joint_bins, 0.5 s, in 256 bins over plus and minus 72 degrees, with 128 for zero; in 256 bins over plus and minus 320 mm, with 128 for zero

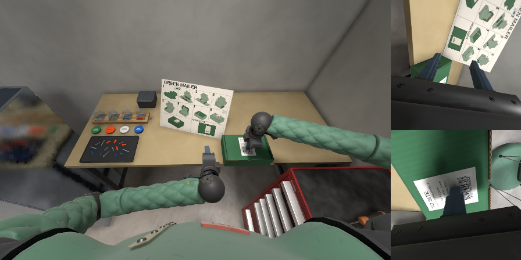R joints 43 63 -71 124 59 -81 -29, 549 -302 89, 0 0 -100, -100 3 0, 0. L joints 22 22 -80 133 -34 -100 -20, 468 -69 172, 87 -2 -50, 50 -1 87, 60. Torso joints 890. Base. Head -2 52. Camera 134 -7 792, 61 -2 -79, -4 -100 0

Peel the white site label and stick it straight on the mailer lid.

128 129 128 131 128 127 129 1 128 128 128 128 128 128 128 140 128 128 128 128 128 128
